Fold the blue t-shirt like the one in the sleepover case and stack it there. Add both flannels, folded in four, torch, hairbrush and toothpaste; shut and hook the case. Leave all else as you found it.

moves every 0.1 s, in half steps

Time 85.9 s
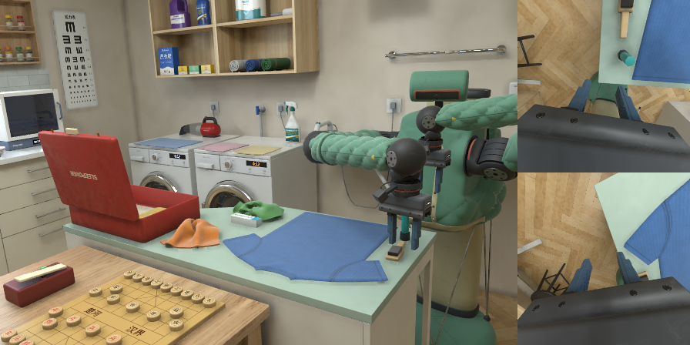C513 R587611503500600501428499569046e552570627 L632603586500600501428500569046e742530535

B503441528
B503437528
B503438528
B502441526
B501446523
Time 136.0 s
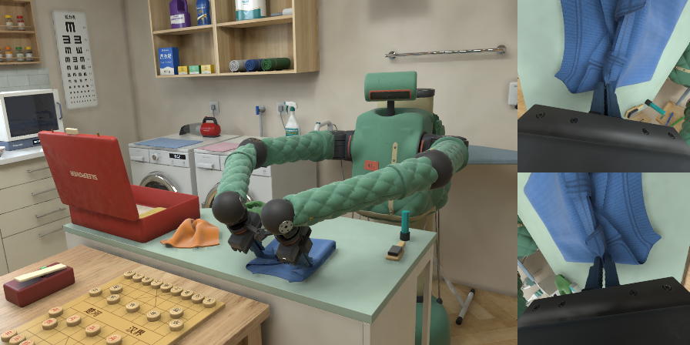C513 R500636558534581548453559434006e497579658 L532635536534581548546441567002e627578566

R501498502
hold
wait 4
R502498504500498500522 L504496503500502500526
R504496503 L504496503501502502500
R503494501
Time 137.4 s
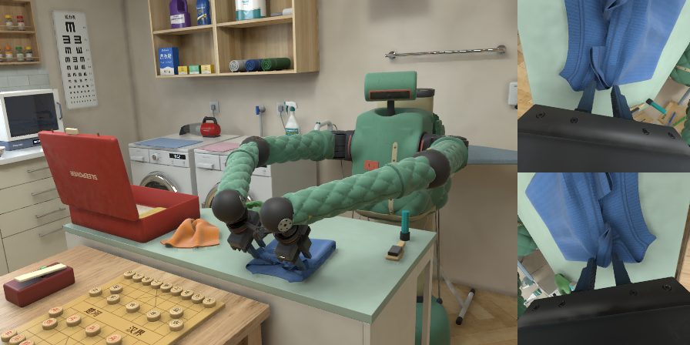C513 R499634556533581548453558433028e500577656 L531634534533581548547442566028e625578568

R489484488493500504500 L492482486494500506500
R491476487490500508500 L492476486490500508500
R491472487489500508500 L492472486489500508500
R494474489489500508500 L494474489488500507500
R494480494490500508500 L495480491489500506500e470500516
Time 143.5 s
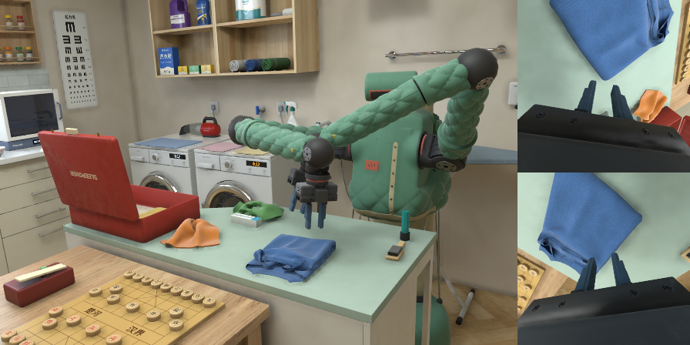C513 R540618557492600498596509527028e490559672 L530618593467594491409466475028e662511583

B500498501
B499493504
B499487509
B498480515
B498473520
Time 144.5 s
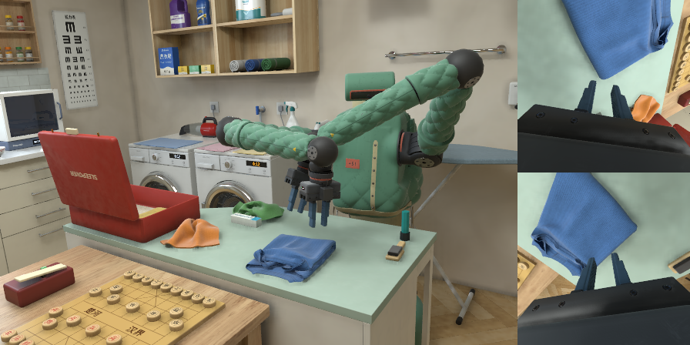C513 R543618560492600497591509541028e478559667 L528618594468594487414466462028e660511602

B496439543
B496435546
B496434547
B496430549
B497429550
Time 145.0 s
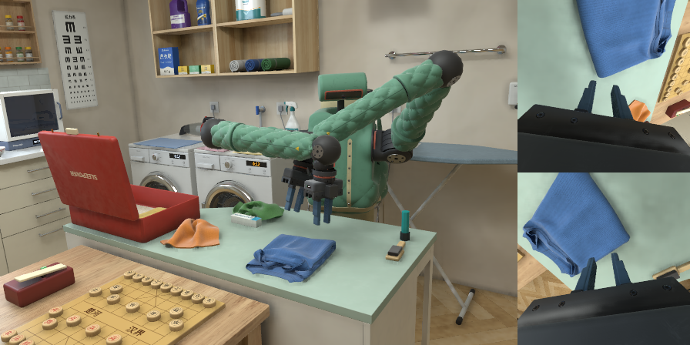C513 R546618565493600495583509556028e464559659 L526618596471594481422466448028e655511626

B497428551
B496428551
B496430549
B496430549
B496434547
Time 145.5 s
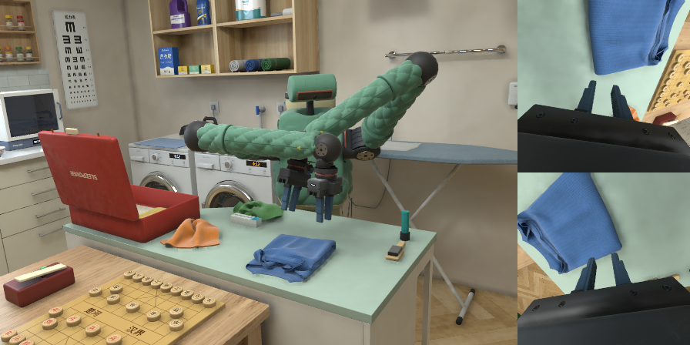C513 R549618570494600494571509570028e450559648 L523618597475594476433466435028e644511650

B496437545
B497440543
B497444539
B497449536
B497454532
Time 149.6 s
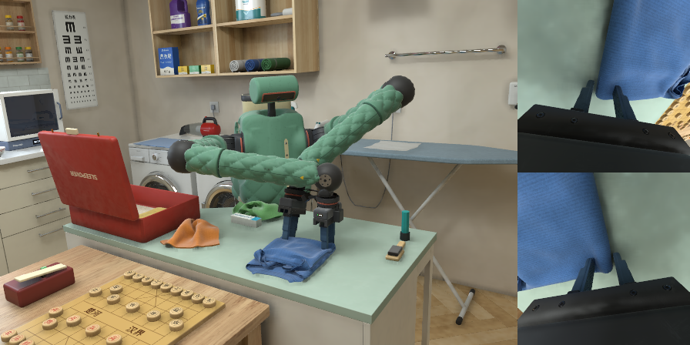C513 R552641574498600497554503584035e438572627 L522641592481595474449468420035e629530665

R498500501
L498500501
R500500500
hold
R499500503
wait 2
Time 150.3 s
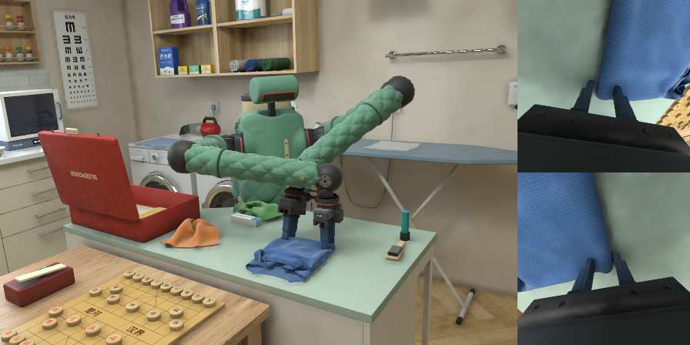C513 R552641574498600497554503584035e438573627 L522641592481595474449468420035e629531665

hold
R500498500500500500497 L498500501498500501497
R499498503
L499502503
R500500504500500500497
L500500504500500500497
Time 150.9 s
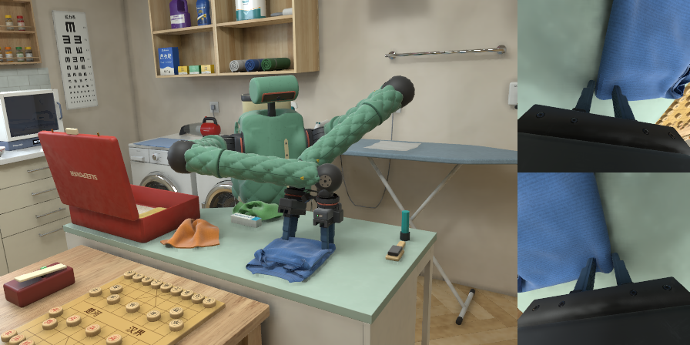C513 R552641574498600497554504584030e438573627 L522641592481595473449468420029e629531665

R503500505500500500497
L500500504500500500497
R503500505502500499497 L501502506
R501502506 L502502504500500500497
R501502506500500500497 L503502505
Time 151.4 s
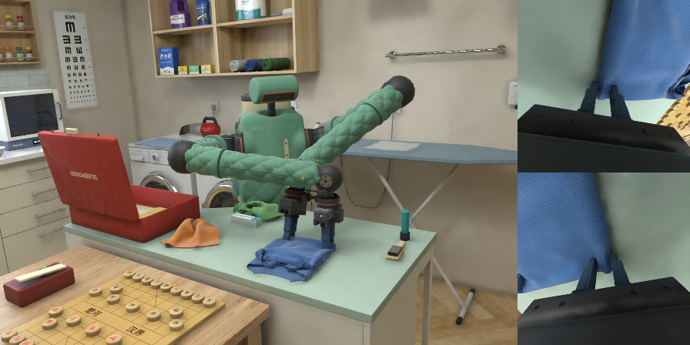C513 R552641574498600497554504584024e438573627 L523641593481595473449468420023e629530665

L502502504500500500497
R503502505500500500497 L503502505
L502502504500500500497
R503502505502500499497 L502504504
L502502504500500500497
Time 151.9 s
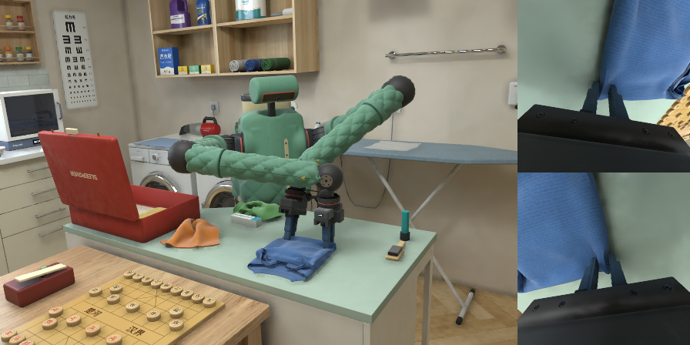C513 R552641575498600497554504584020e438573627 L523642594481594473449467420017e630531666

R501502506502500499497 L503504505
R501502506 L503504505502500499497
R503502505500498500497
R503502505 L503502505502498499497
R503502505500500500497
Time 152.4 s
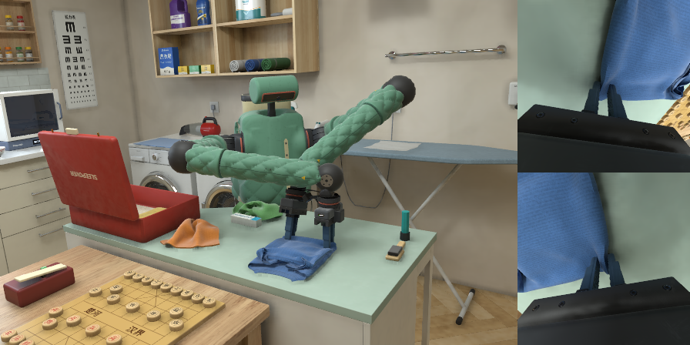C513 R553641575498600497554504584016e438573627 L523641594481594473450467420015e630530666

L500504504500500500497
R501502506502500499497 L500504504
L502504504502500499497
R500502504500500500497
hold
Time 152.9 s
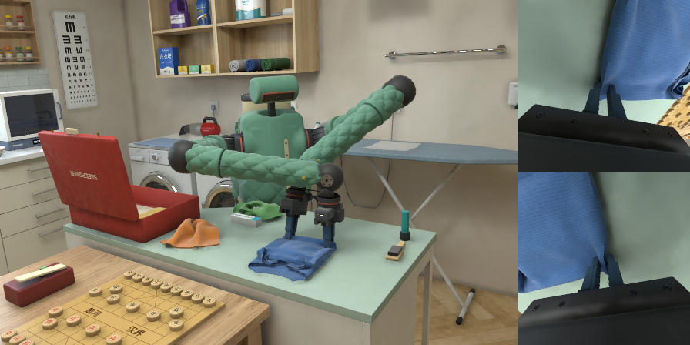C513 R553641575498600496554504584014e438573627 L523642594481594473449467420014e631530666

R502502504502500499497
hold
R499502503500498500494 L502504504502500499494
R499502503500498500500
R501502502500500500497 L500506504502500499496
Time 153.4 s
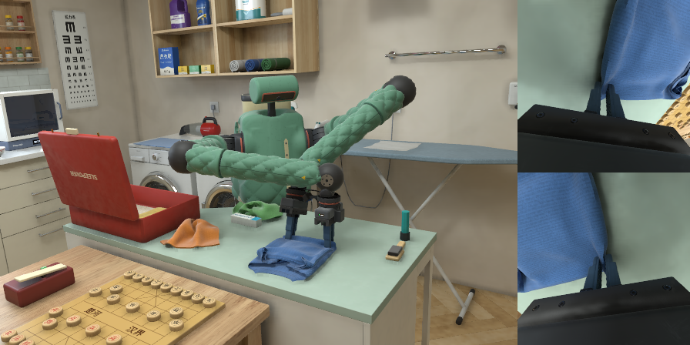C513 R553641575498600497554504584008e438573627 L523641594481594473449467420010e631530666

hold
R499502503500500500497
hold
R499502503500500500497 L502506504502500499496
hold
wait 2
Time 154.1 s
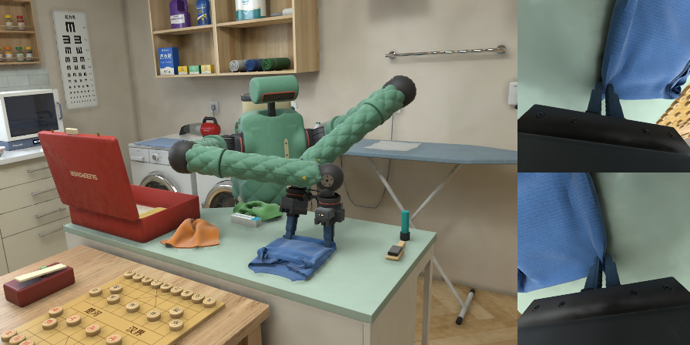C513 R553641576498600497554504584007e439573627 L523641594480594473449466421008e631531666

R499500503 L500506504501500497497
R499494503 L500500504
R498486501e508498498 L500492504502500499497e493504488
R501478502e508488498 L502484504502500499497e495494487
R501470502e510482497 L501474502e495486487
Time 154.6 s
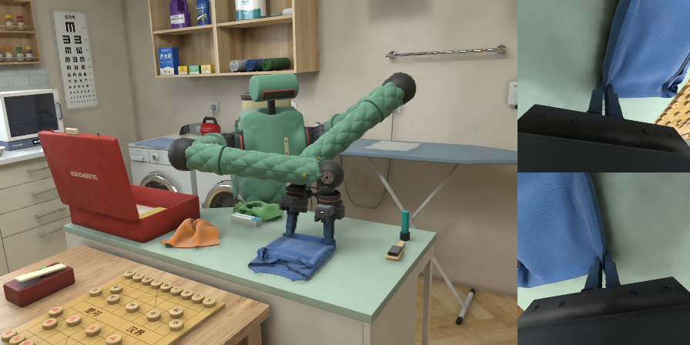C513 R553638575498600497554504584007e438570627 L524639594481594473449467420006e631528666

R500464504e510478497 L500464504502500499497e495482487
R499454503e508470498 L499454503e496474489
R499448503e508468498 L499450503e499472489
R499444503e510466497 L499446503e500470491
R499446503e510466497 L499446503e500472491
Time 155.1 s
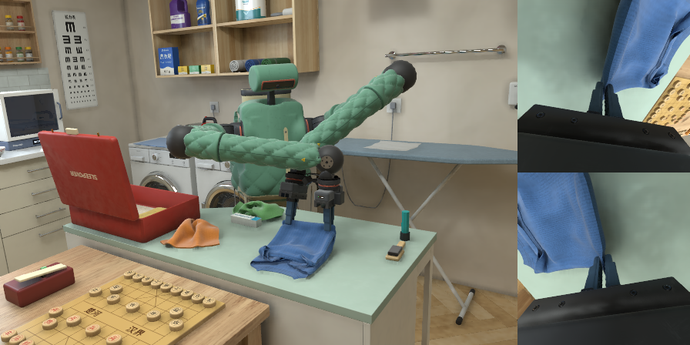C513 R553626576498600497554504584007e438559627 L524627594481595474449468420006e631517666

R501450502e510466497 L498448501e500472491
R501454502e510468497 L498454501e499474489
R499456503e510472497 L499456503e496474489
R498456501e510472497 L499456503e497474490
R498458501e510472497 L499456503e499476489
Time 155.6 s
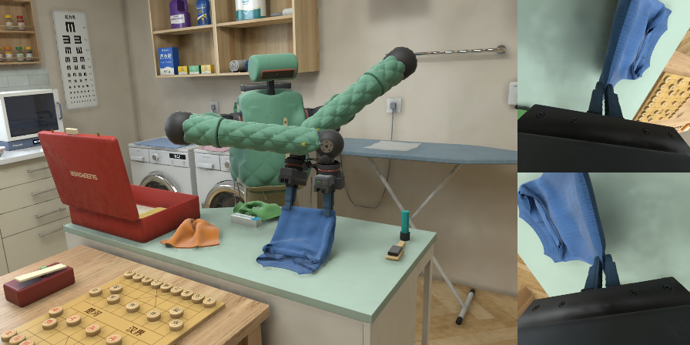C513 R553615575498600497554504584007e438548627 L524615594481595474449468420006e631505667

R499456503e510470497 L499456503e498476488
R499454503e510470497 L499454503e498474488
R499450503e510468497 L499452503e496472489
R499452503e511468496 L499454503e496474489
R501456502e511470496 L499456503e496474489
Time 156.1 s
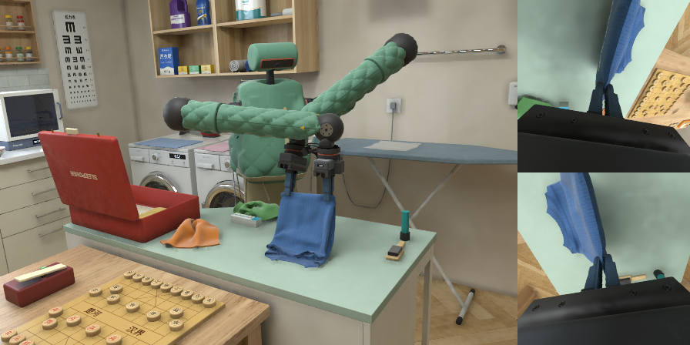C513 R553603576498600497554504584007e438536627 L524604594481595474449468420006e631494667

R501460502e511472496 L499460503e497478486
R498454501e510468497 L498454501e498474488
R499448503e510466497 L498450501e499472489
R499452503e510470497 L497452504e497472490
R499454503e511470496 L497454504e496474489
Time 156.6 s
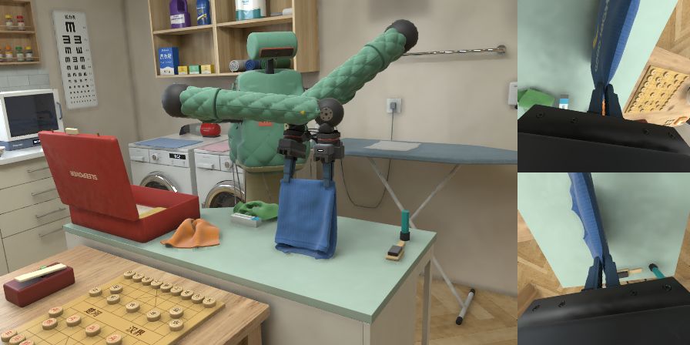C513 R553592575498600497554504584007e438525627 L523592594481595474449468420006e631483667

R499456503e511470496 L499456503e498476488
R499452503e511468496 L499454503e498474488
R499452503e511468496 L499452503e499472489
R499454503e511470496 L499454503e498474488
R499452503e511468496 L499452503e498474488
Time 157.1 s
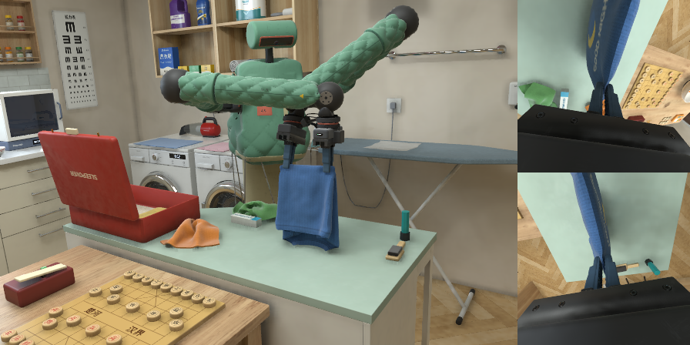C513 R553580576498600497554504584007e438513627 L524581594481595474449468420006e631471667

R498452501e511468496 L499452503e498474488
R498452501e511466496 L499450503e496472489
R499452503e511468496 L499452503e496472489
R499452503e511468496 L499452503e496474489
R501452502e511468496 L498454501e498476488
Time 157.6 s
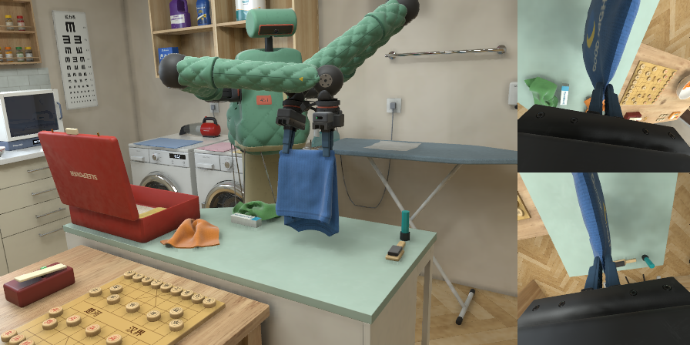C513 R553569575498600497554504584007e438502627 L524570594481595474449468420006e631459667

R501454502e511470496 L499454503e498476488
R499454503e511470496 L499454503e496474489
R499454503e511470496 L499454503e496476489
R499454503e511472496 L497456504e498478488
R499456503e511472496 L497458504e497478486
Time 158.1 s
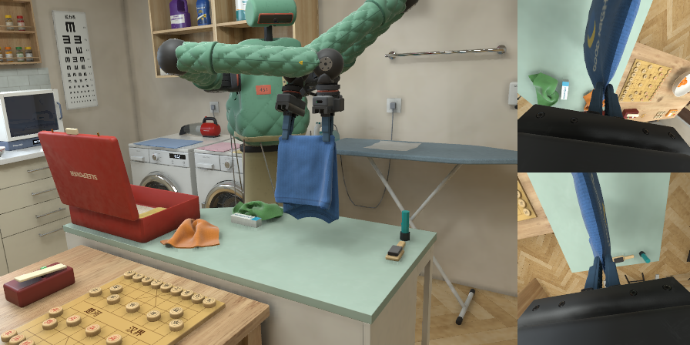C513 R553557575498600497554504584007e438490627 L524558594481595474449468420006e631448667

R499454503e511470496 L499454503e497474486
R499456503e513468495 L499456503e495474487
R499462503e513472495 L499462503e494478485
R499470503e513482495 L497470504e494488485
R499476503e513490495 L498476501e497496486
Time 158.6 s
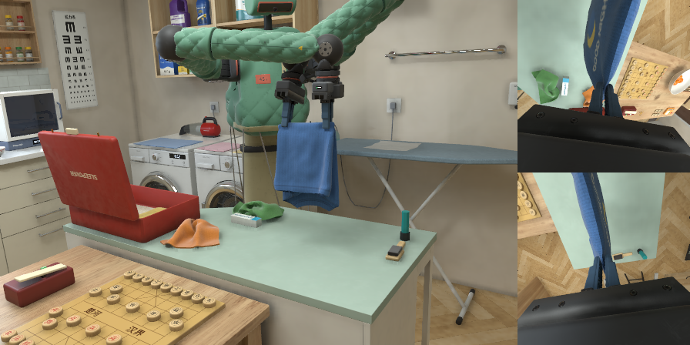C513 R553549575498600497554504584007e438480627 L524549594481595474449468420006e630437666

R499484503e511498496 L498484501e498506488
hold
hold
R499494503
hold
R499494503
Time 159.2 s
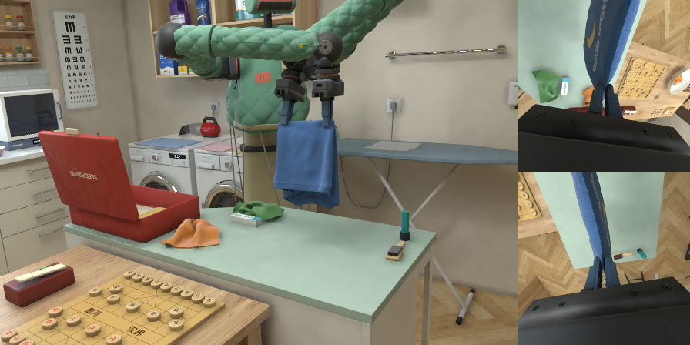C513 R553547575498600497554504584007e438478627 L524548594481595474449468420006e630435666

hold
hold
L499496503
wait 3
L498494505497500499500
R498498501501502497500 L499494507496502497500
R496498502501506497500 L500494509498506496500
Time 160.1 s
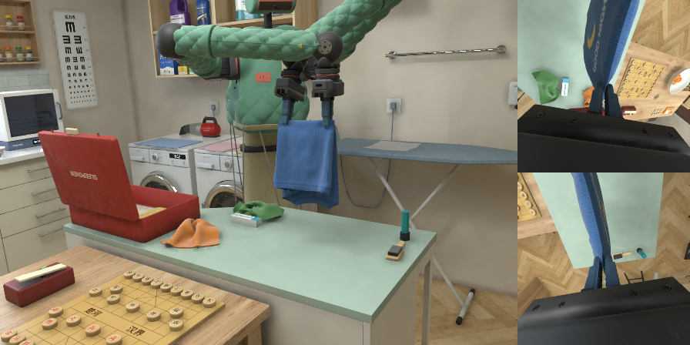C513 R553547575499600497555503584007e438478627 L524547595482594473448467421006e630434667

R496498500500510500500 L503496510499508498500
R496496500500512500500 L504496511500512500500
R496496500500514500500 L505498513502514499500
R496496500500514500500 L506498515502516499500
R493496499500516500500 L506496515502518499500
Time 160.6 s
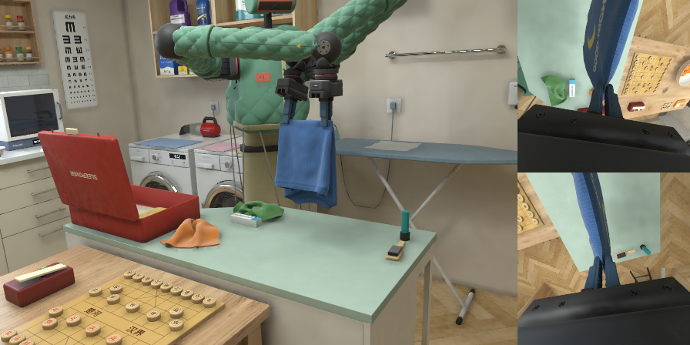C513 R552547575498600498564503577007e437478627 L525547597480595476438468428006e634437667

R490496499500520500500 L508496519502520499500
R490496499500524500500e508506498 L509496520502522499500
R491496500500524500500e511502499 L509498520501524497500
R488496500498524501500 L510498518501524497500
R487498500500524500500 L510498518502522499500e517532493
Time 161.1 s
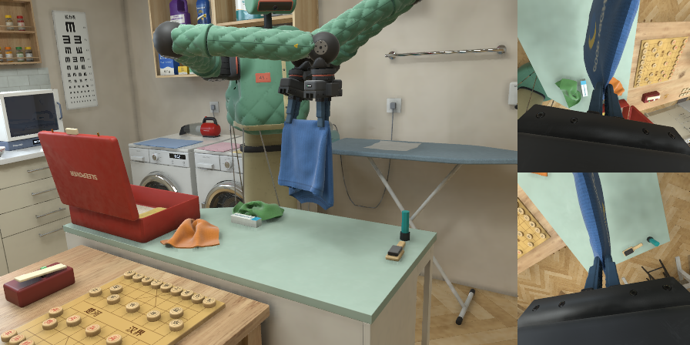C513 R549547574497600498579503561007e436477628 L528547601477596481425470441006e641441669

R487496500500524500500 L510494518504522498500
R488498502500524500500 L510496518503524496500
R488498502500522500500 L510498518501524497500
R488496502500524500500 L511498517501524497500
R486496503500524500500 L513498516503524496500
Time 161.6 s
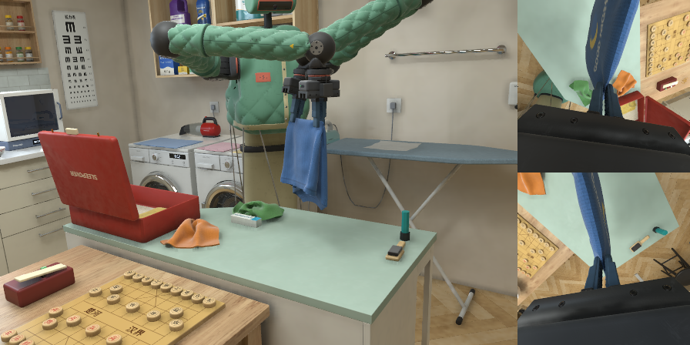C513 R546547574497600499590503543007e434477628 L531547605476596488413473459006e646445670

R487496505500524500500 L511496517503524496500
R484496504500524500500 L511496517500524496500e506522494
R484496504500524500500e502506499 L510496515500524496500e503520494
R483498507500524500497e502504499 L512496514503524496500e505524493
R483496507500524500500 L512498514503524496500
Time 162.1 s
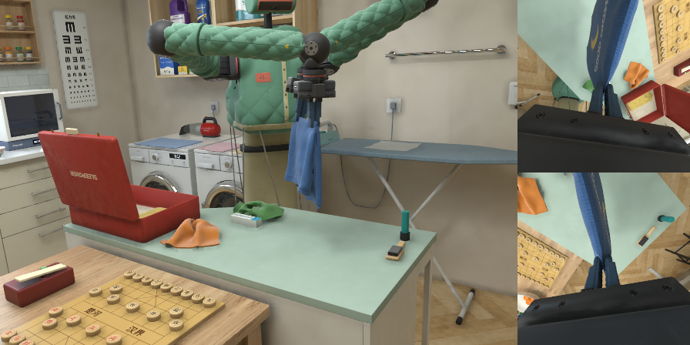C513 R543547574497600500597503522007e431476629 L535547608477597495405477478006e650448671

R485496506500524500500 L511498512500524496500
R485496506499524498500 L513498511500524496500
R484496509499526498500 L513498511502526495500
R482496510500524500500 L513498511502524495500
R484496509500524500500 L513496511499524494500
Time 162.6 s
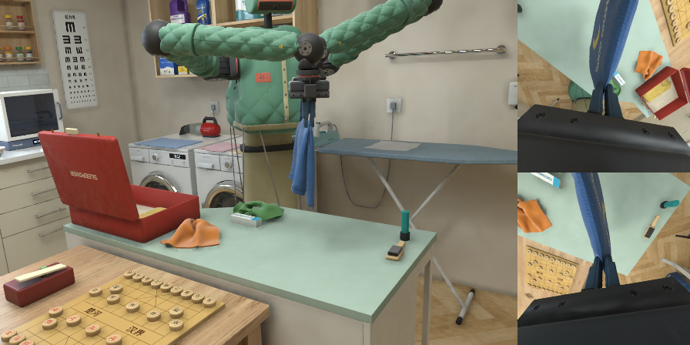C513 R539547576497600500600503501007e427475630 L539547611481598500402481500005e653451672

R483496511500524500500e500502500 L513496511499524494500e498512492
R483496511500524500500 L512496509499524494500e494510489
R483496511499524498500 L512496509499524494500
R484498513499524498500 L511496508499524494500
R483498514500526500500 L513498507499524494500
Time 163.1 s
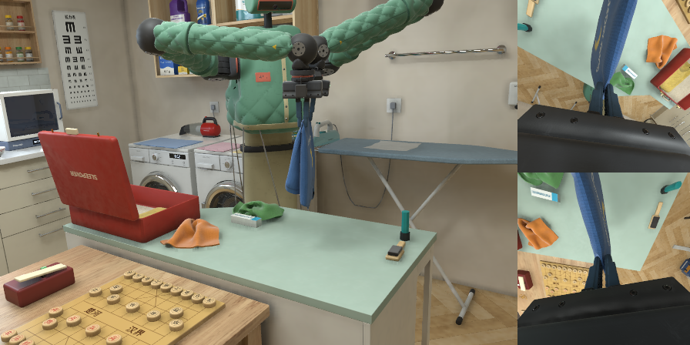C513 R535547578498600500598502481007e422474631 L542547612486599502403486519005e654451672

R484496513502524499500 L512498505499524494500
R485498515501524497500 L513498507499524494500
R484498516499526498500 L511498508499526494500e492508490
R482496517499526498500 L510496506499526494500
R484496516499524498500e498500501 L509496504496524493500
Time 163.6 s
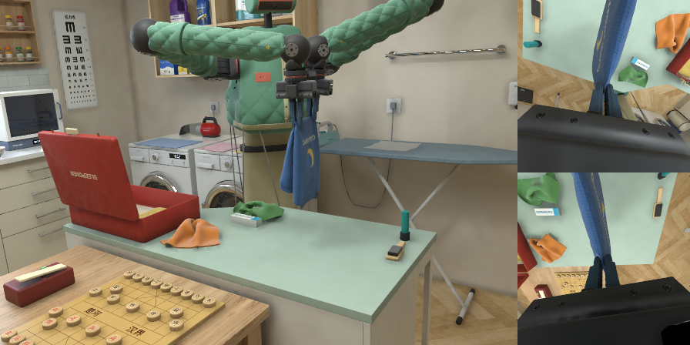C513 R532547581500600501591501459007e417473633 L546547613491600504409491541005e654452672

R484496516500524500500e498500501 L511498503496524493500
R485496518500524500500 L511498503497524495500
R485496518499524498500 L510496501497524495500
R486498517499524498500 L508496502497524495500
R486496519499524498500 L508496502497524495500
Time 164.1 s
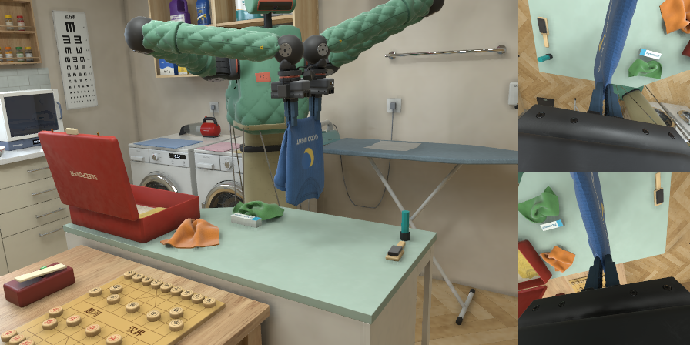C513 R528547586501600500579499438007e412472635 L549547613498600502421497562005e655452672

R484498520499526498500 L510498501495524496500e493508492
R486496519499526498500 L507498501495524496500e493506492
R486496521496524497500 L507496501495524496500
R486496521496524497500e490500503 L506496499495526496500
R487498523496524497500e490502503 L506498499495526496500
